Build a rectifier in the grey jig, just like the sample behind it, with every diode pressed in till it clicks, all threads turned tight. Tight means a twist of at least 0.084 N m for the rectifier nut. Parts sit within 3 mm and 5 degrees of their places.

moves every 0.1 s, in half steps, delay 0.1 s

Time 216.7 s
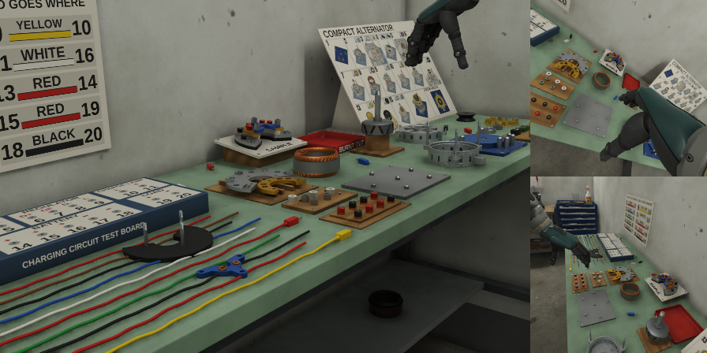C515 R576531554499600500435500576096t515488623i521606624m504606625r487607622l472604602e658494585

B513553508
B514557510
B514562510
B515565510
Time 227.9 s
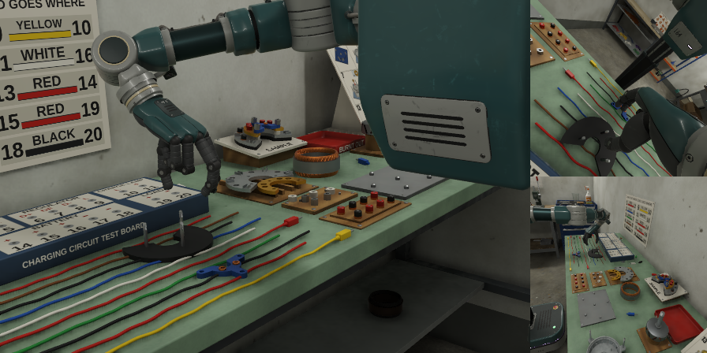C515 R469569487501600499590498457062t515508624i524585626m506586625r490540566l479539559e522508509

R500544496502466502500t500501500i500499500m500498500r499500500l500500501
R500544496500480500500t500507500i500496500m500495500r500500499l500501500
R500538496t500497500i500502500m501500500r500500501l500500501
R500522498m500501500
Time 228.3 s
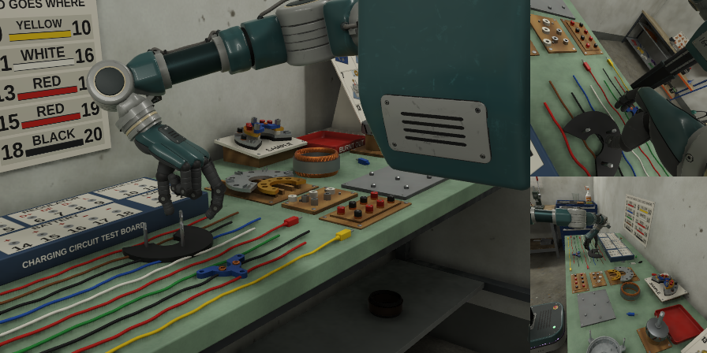C515 R469580487501600499597499475054t515513625i524581626m506583625r490540566l478539559e519514505

R502506498m500501500
hold
hold
R504512500
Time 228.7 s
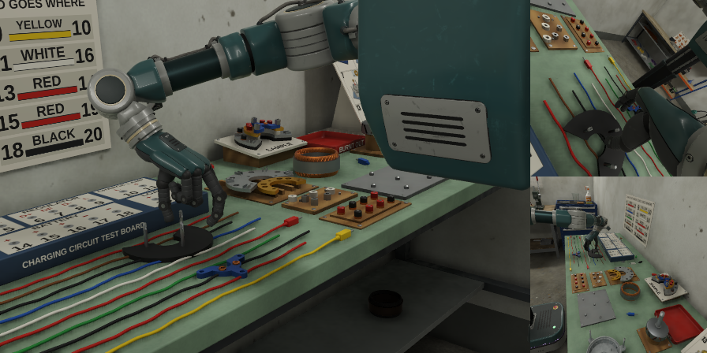C515 R469581487501600499597499475059t515510625i524584626m506584625r490540567l478539560e519514505

R508526504
R508534502e500512498
R504534500
R500528496
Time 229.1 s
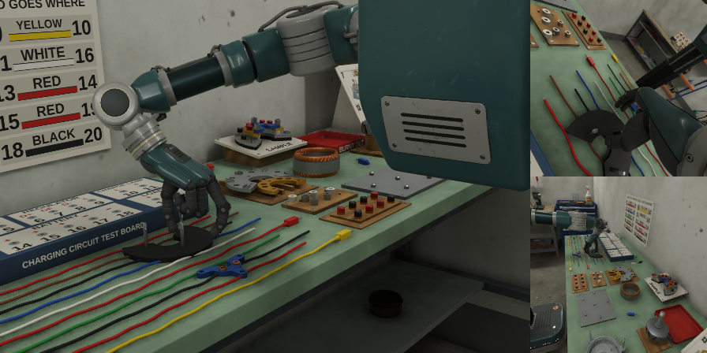C515 R470587488501600499597499475059t515510625i524584626m506584625r490540567l478539560e519517505

R500520498
R500510498
hold
hold
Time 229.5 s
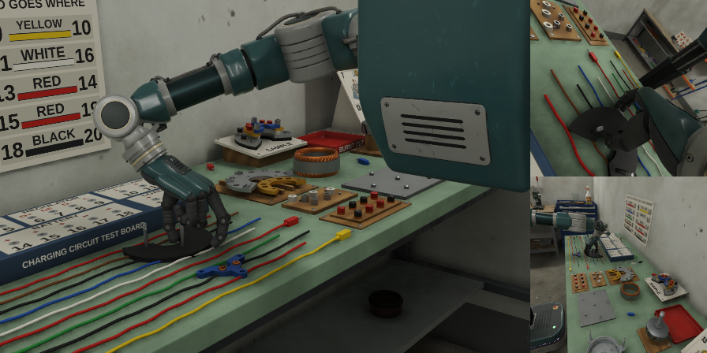C515 R470590488501600499597499475059t515510625i524584626m506584625r490540567l478539560e519519504

Rt500503500i500497500m500497500
Rt500505500i500495500m500495500
Rm500495500
Rt500504500i500495500m500495500
Rt500504500i500495500m500495500
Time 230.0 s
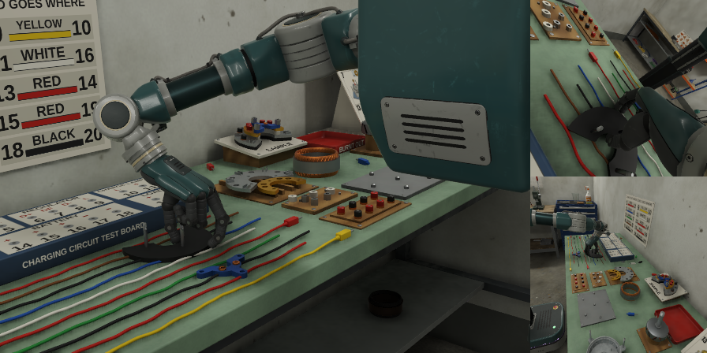C515 R470590488501600499597499475049t515514625i524578626m506578625r490540567l478539560e519519504

Rt500504500i500494500m500495500
Rt500506499i500497499m500497499r500500499
Rt500507499m500497499r500500498l501500498
Rt500509499i499497499m500496499
Ri499496500r500501498
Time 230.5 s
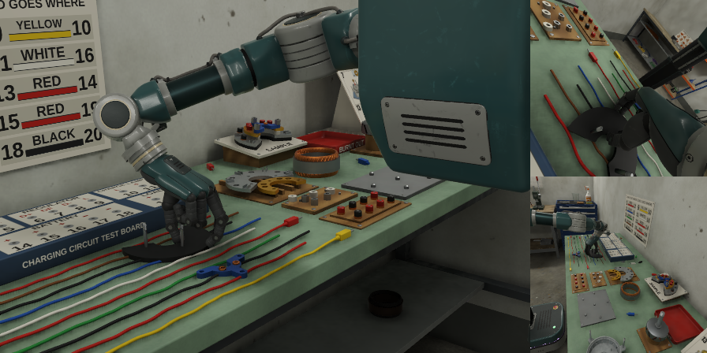C515 R470590488501600499597499475043t515517624i524575625m506575625r490540565l479539559e519518504

Rr500501498l500501499
Rt501506499i500496500m500496499l500501499
Rt501507499m500495499
Rt501507499i500497500r500500499l500500499
Rt501508499i500497500m500495499
Rt501509498i500497499m500494498r500500498l500500499
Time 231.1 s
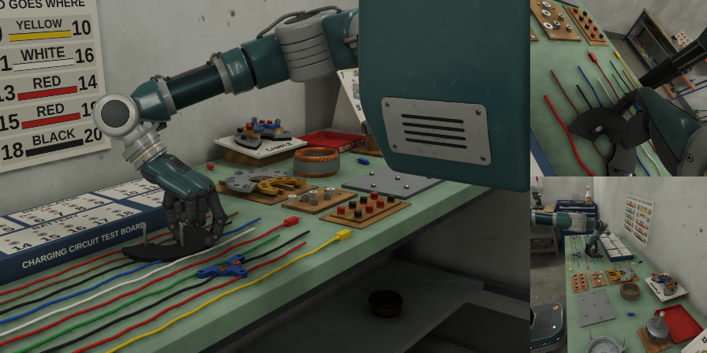C515 R470590488501600500597499475036t515521624i524571625m507574625r490541562l479540556e519518504

Rt501510498i500496499
Rt501511498m499493498l500500499
Rt501513498i499495499
hold
R502502496t501515497i499494499m500492498r500501499l501500499
hold
Rt502517496i499493498m500490497
Rt502518495i499492498r500500499
R502500498t502519495m500489497l500501499
Rt502520495i499491498
Rt502522494m500488496r499501499
hold
Rt502524494i499490498m499487496l500500499
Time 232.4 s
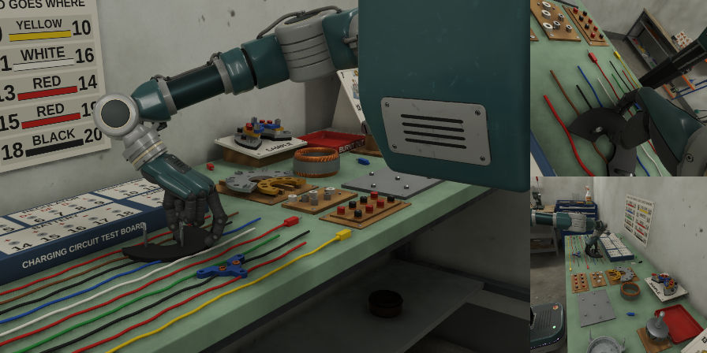C515 R470590488501600500597499475036t515521624i524571625m506574625r490542559l478541554e519518505

Rt503525493i499489498r500500499
hold
Rt503527492i499488497m500486495
R500500496t503528491m500485495r500501499
Rt503529490i498487496l500500499
Rt503530490m499484494
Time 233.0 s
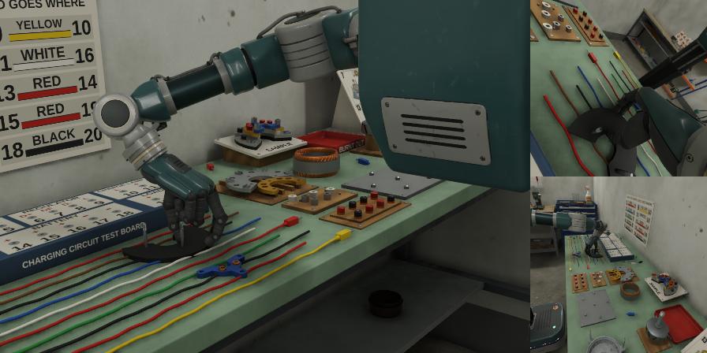C515 R470590488501600500597499475035t515522624i524570625m507574625r490542558l478541553e519518504

Rt504531489i498486496r500500499l500501499
Rt504532489i498485496m499483494
Rt504533488r500500499
R500496498t504534487i498484495m500482493
R500494498
R500490498t505535487l501500499
R502486498
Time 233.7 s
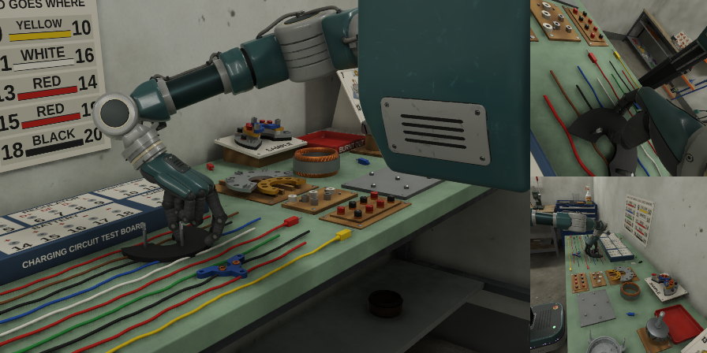C515 R470589488501600499597499475035t514522624i524570625m507574625r490543557l478542552e519518504

R502472498
R502456498
R500440498500502502500
R500434498500508502500e505462510
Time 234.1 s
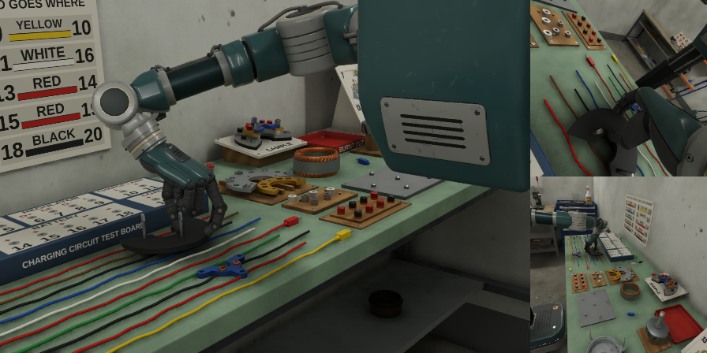C515 R470584488501600499597499475035t514522624i524570625m507574625r490543557l478542551e520516506

R500442498500522500500
R500456498500536500500
R500464498500544500500
R502464498500544500500
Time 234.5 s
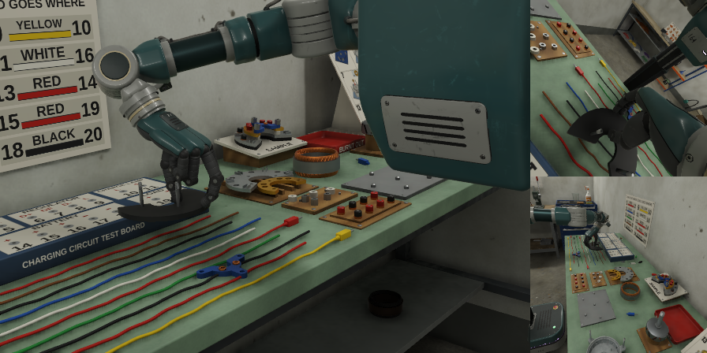C515 R470572488501600499592499460035t514522624i524570625m507574625r490543557l478542551e522510509

R502462496500544500500
R500462496500544500500e521484519
R500462498500544500500e523484521
R500464498502544500500e525486519
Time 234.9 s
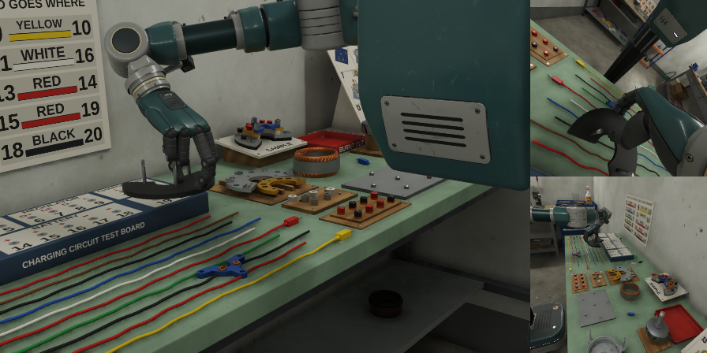C515 R470564488501600499571499430035t514522624i524570625m507574625r490543557l478542551e528506514

R502468498500538500500
R502474496500530500500
R500486496500516500500
R500494496
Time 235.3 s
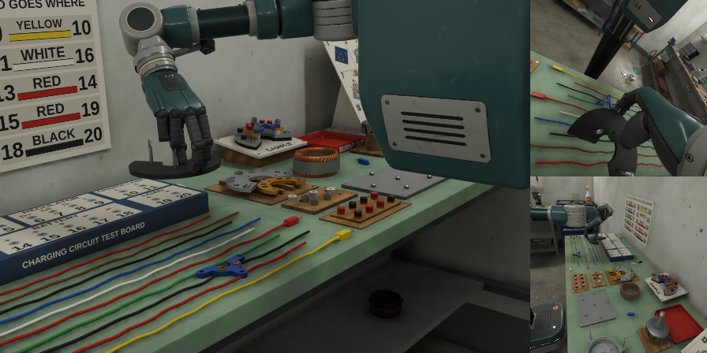C515 R470558488501600499551499414035t514522624i524570625m507574625r490543557l478542551e533505517

hold
hold
B500499500
B498494500
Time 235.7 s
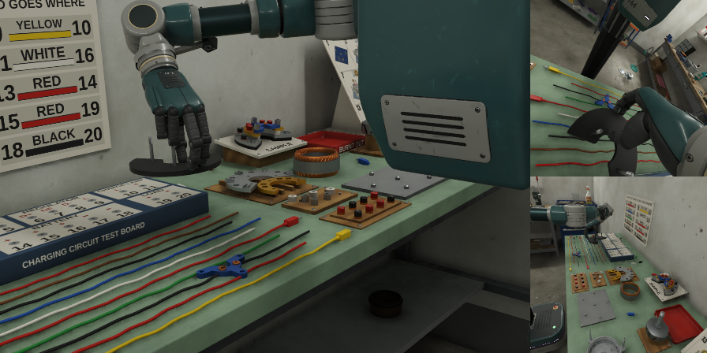C515 R470558488501600499551499414035t514522624i524570625m507574625r490543557l478542551e533505518

B495485500
B492473500
B489463500
B487456501
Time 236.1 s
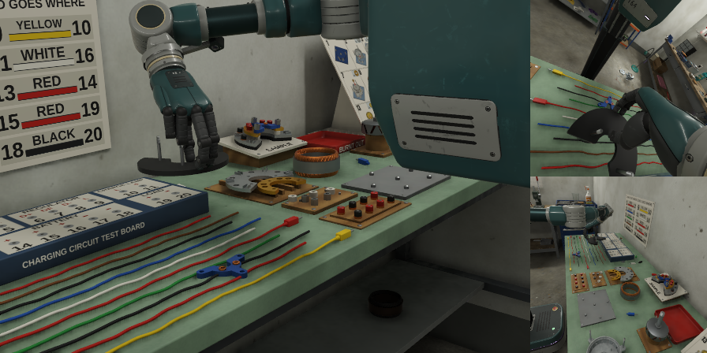C515 R476558492501600499551499414035t514522624i524570625m507574625r490543557l478542551e542505523

B485451501
B485449501
B485450501
B486453501
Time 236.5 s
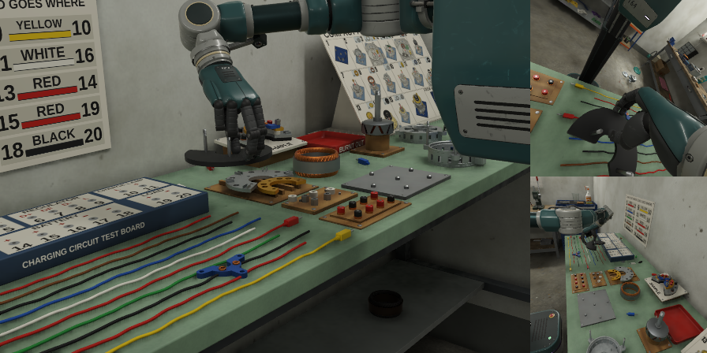C515 R493558502501600499551499414035t514522624i524570625m507574625r490543557l478542551e556505532

B487458500
B490466500
B493476500
B496487501
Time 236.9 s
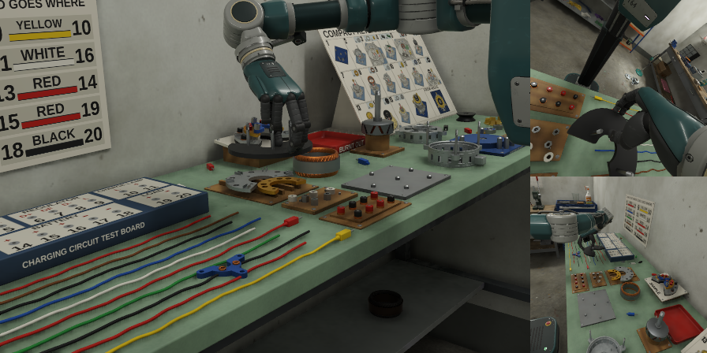C515 R509558512501600499551499414035t514522624i524570625m507574625r490543557l478542551e572505542

hold
hold
hold
hold
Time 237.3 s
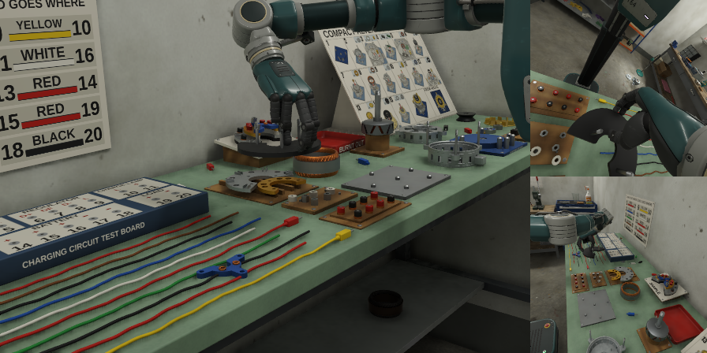C515 R511558513501600499551499414035t514522624i524570625m507574625r490543557l478542551e574505543

hold
hold
hold
hold
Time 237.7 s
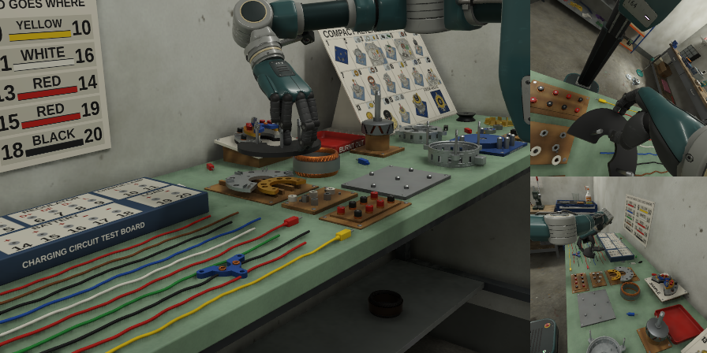C515 R512558514501600499551499414035t514522624i524570625m507574625r490543557l478542551e575505543

R500496496
R502492500500502500500
R510494507500512500500
R519498517500526500500
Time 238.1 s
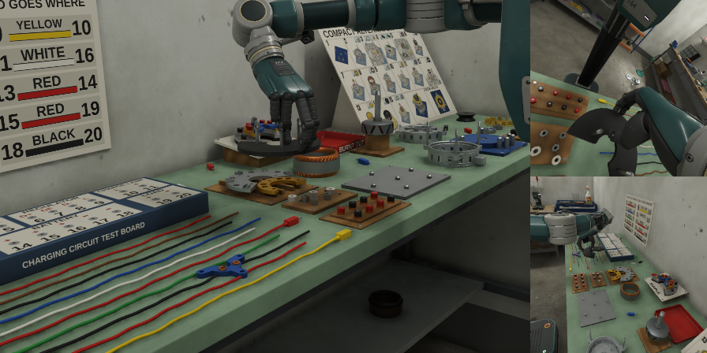C515 R512557514501600499550498413035t514522624i524570625m507574625r490543557l478542551e576504544

R526502529500536500500
R530502535500542502500
R532502534500546502500
R532500534500548500500
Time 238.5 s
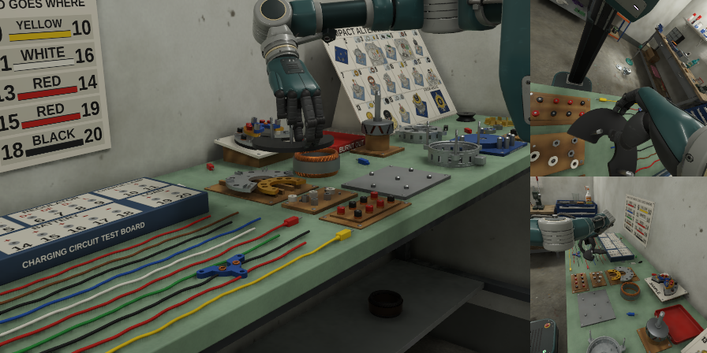C515 R517557521500600498525498403035t514522624i524570625m507574625r490543557l478542551e590506552

R530500535500546500500
R530500535502546500500
R532502534502546500500
R532500534500546500500
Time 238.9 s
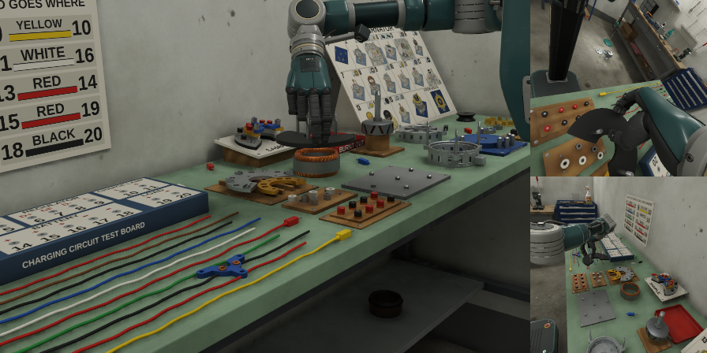C515 R524558529500600499490499400035t514522624i524570625m507574625r490543557l478542551e605507557

R530502537500546500500
R530500537500546500500
R532500534500546500500
R532500534502546500500
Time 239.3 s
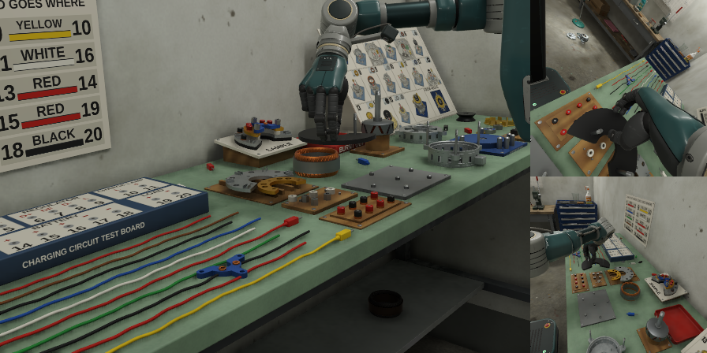C515 R530559536499600498461498408035t514522624i524570625m507574625r490543557l478542551e617507558

R532502534502546500500
R530502535500546500500
R530500535500546500500
R530500535502546500500
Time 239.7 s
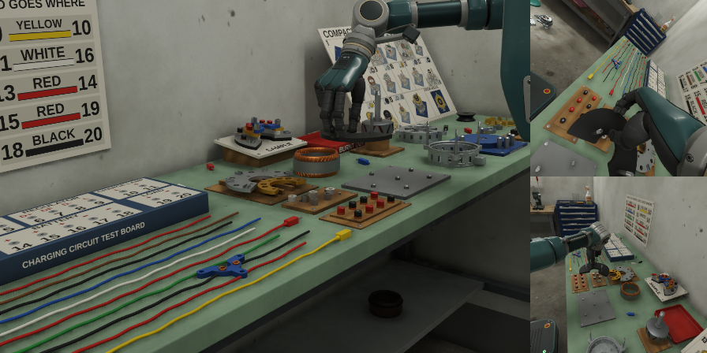C515 R537559545499600498429498430035t514522624i524570625m507574625r490543557l478542551e635507558

R530500535502546500500
R532500536502546500500
R532500536502546502500
R530500535502546502500
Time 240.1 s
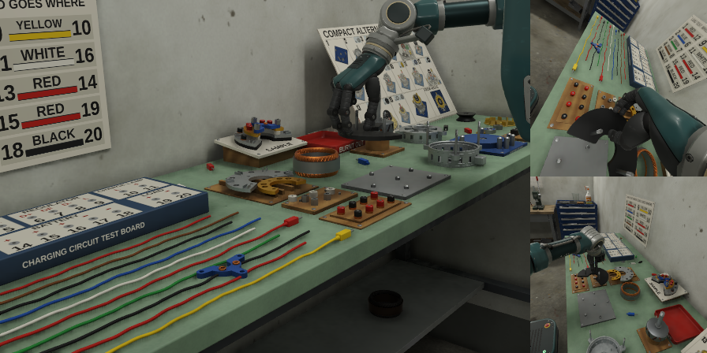C515 R543560553498600499411498454035t514522624i524570625m507574625r490543557l478542551e644507556

R530502535500546500500
R530502535500546498500
R528504533500546500500
R526506529502546500500
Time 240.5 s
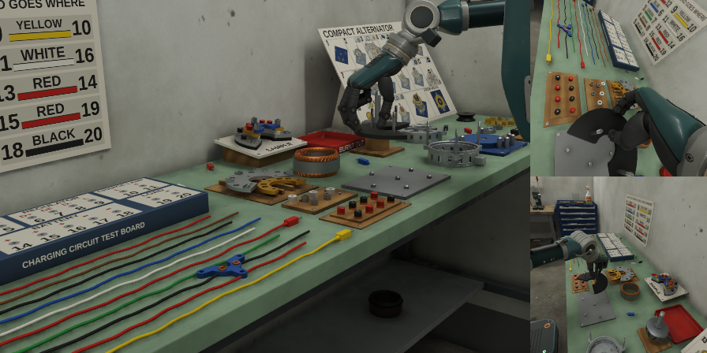C515 R550560561498600500401498486035t514522624i524570625m507574625r490543557l478542551e654506553

R523512525502548500500
R521520521500544500500
R519538521500530500500
R517556519500514498500
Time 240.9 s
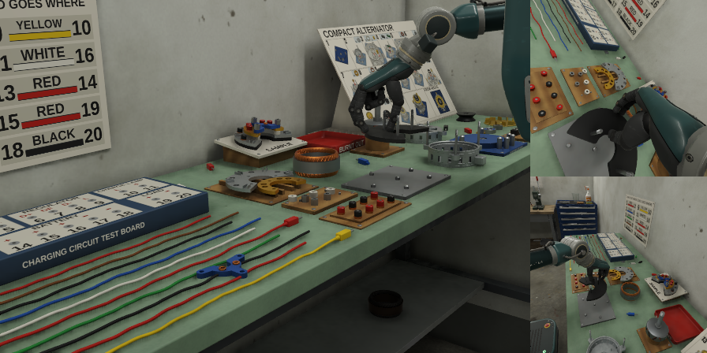C515 R555564568497600501403497523035t514522624i524570625m507574625r490543557l478542551e661507550

R513572511
R504576502
R502564498502500500500
R500544496
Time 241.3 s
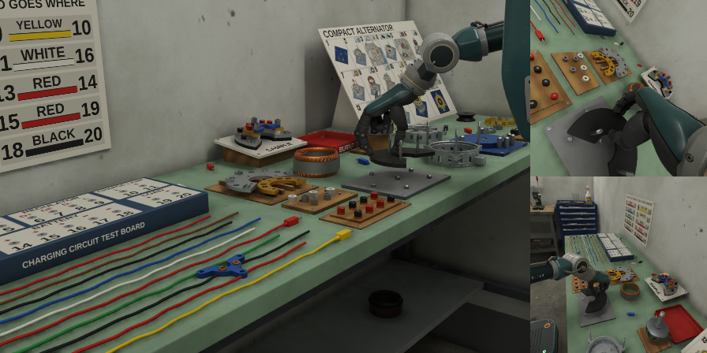C515 R557580570498600501403498526035t514522624i524570625m507574625r490543557l478542551e659510550

R500520496
Re492476506
hold
hold
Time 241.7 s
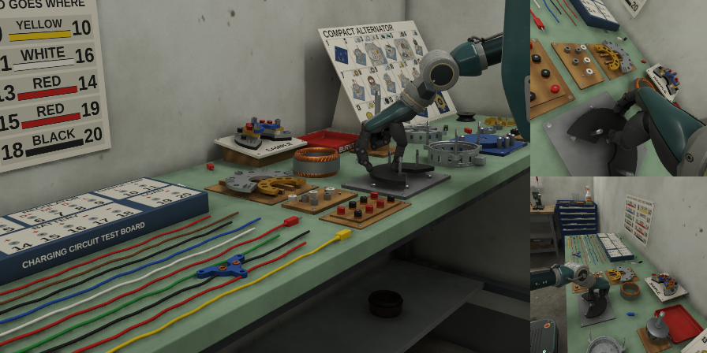C515 R557585570498600501403498526035t514522624i524570625m507574625r490543557l478542551e658509551

hold
R498504498498506498500
R496510498498508496500
R496512496498506496500
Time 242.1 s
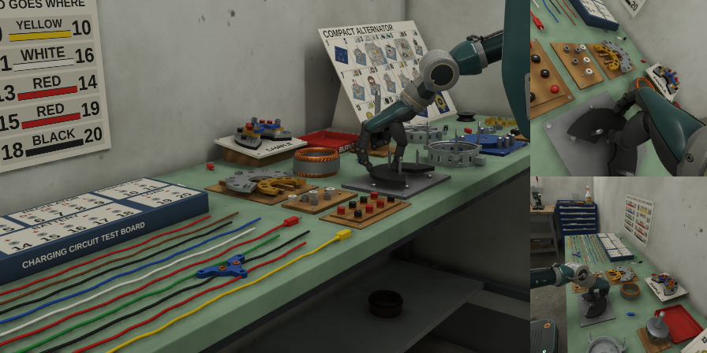C515 R557585571499600500404499529035t514522624i524570625m507574625r490543557l478542551e657508552

R498510496
R500508498
R502508498
hold
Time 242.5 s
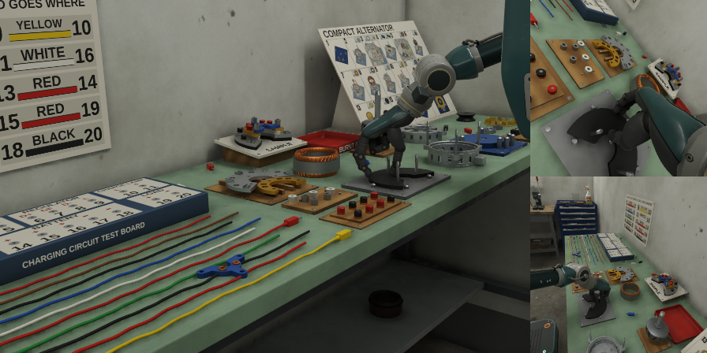C515 R557587571500600500405500530035t514522624i524570625m507574625r490543557l478542551e656509552

hold
R502504496500500500500t505535488r500501499
Rt503525492i498491497m499488496r500500501l500499501
Rt502506499i499503500m499499499r500500504l501498505
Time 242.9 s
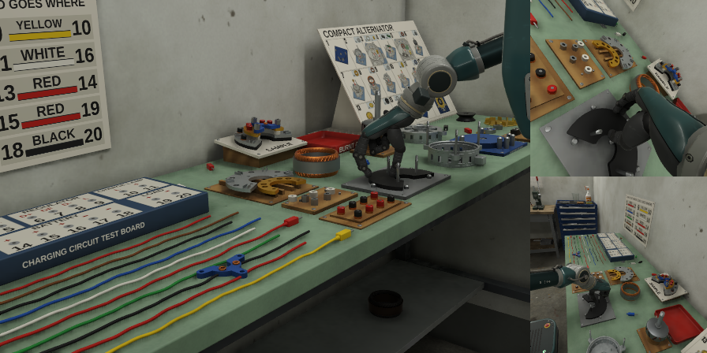C515 R557587570499600500405499530035t514522624i524570625m507573625r490543556l478541551e656509552

Rt501492500i500511500m500507500r500496507
R500504498t501489501i500512501m500509501r500498507l500499504
R500504498t502487501i501512501m500509501r500499505
Rt501487500i500504500m500503500r500500502l500500502
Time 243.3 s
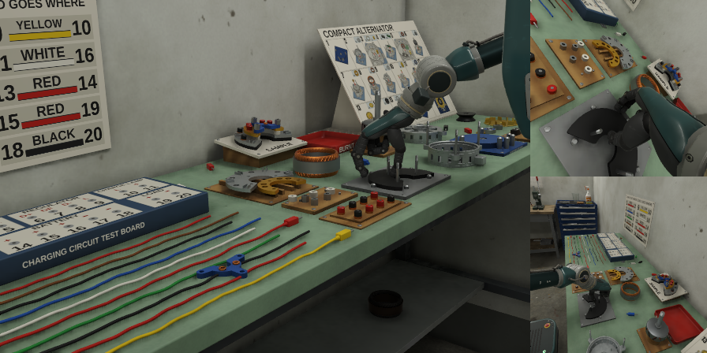C515 R556588571499600500405499530048t514518624i524581625m506581625r490540564l479539556e656509552

Rt501491500r500500502
Rt500499500i500499500l500500502
Rt500503500i500499500l500500502
Rt500504500
hold
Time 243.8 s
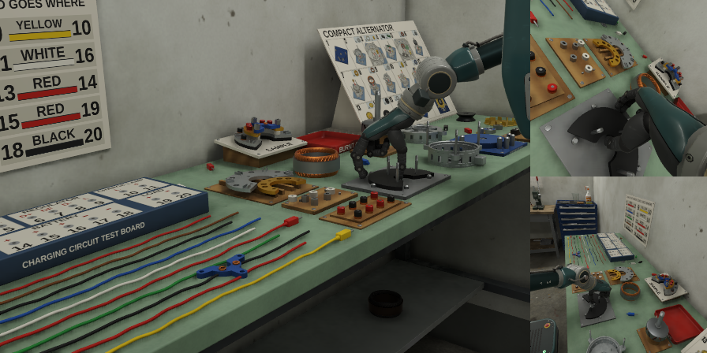C515 R557588571499600500405500530057t515510624i524582625m506582625r490540566l478539559e656509552

hold
R500480496
R500458496
R500432496
R496416496
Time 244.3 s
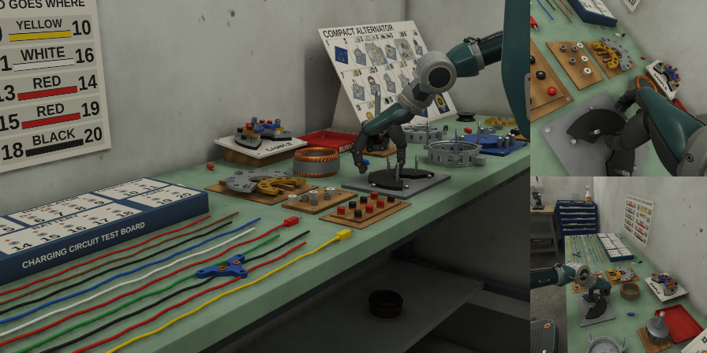C515 R557583571499600500405499530056t516511625i524582625m506582625r490540566l478539559e658508551

R478406497
R456412498
R426440498500498500500
R402472497e407472529
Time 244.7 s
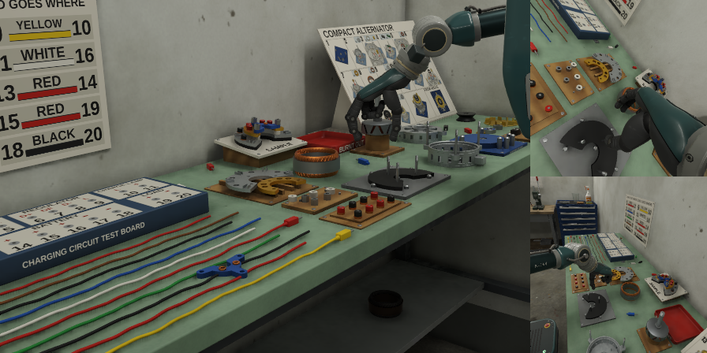C515 R552566571499600500405499530056t516511625i524582625m506582625r490540566l478539559e656505552

R392492498500498500500e395472527
R392494498502498500500
R394500495
R394500495500498500500
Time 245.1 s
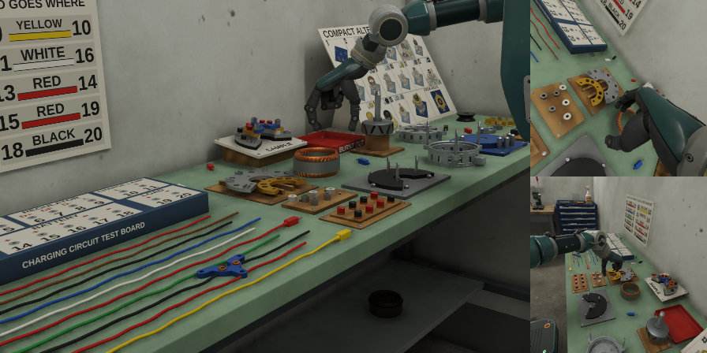C515 R530562571500600500404500528056t516511625i524582625m506582625r490540566l478539559e635500557

R392498498500498502500
R392498498502498502500
R394498495502498502500e393506485
R396502495e393508477
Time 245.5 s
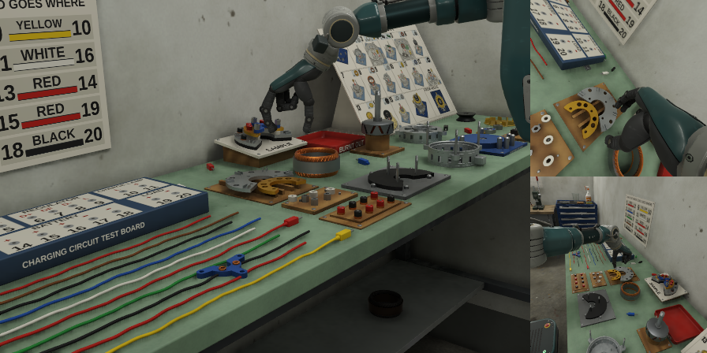C515 R504562571500600500404500527056t516511625i524582625m506582625r490540566l478539559e606501557

R402518497502498502500e396520471
R416540498e406536469
R444558499e435544473
R472570497e461542480
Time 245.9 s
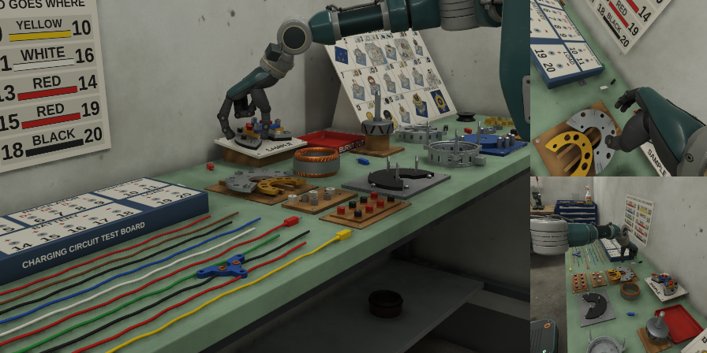C515 R486566571500600500403500526056t516511625i524582625m506582625r490540566l478539559e590505552

R494560498
R500542498
R502524498
hold
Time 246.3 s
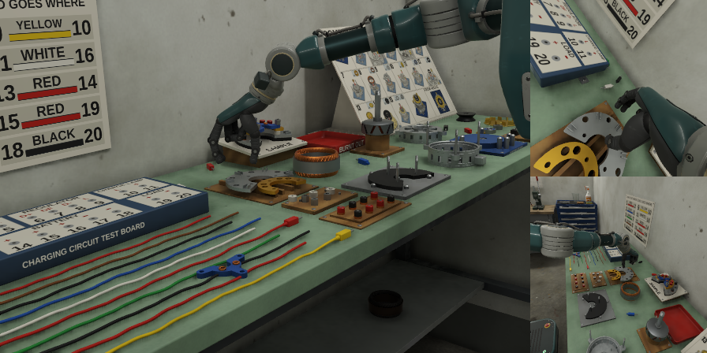C515 R482580571499600500403499526056t516511625i524582625m506582625r490540566l478539559e585512549

hold
hold
hold
R502510496
R504520494
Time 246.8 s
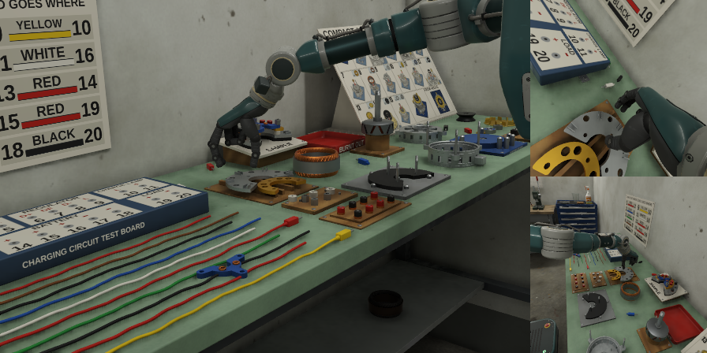C515 R482580571499600500403499526056t516511625i524582625m506582625r490540566l478539559e585513549

R504526494
R502524496
R500520496
R500514496
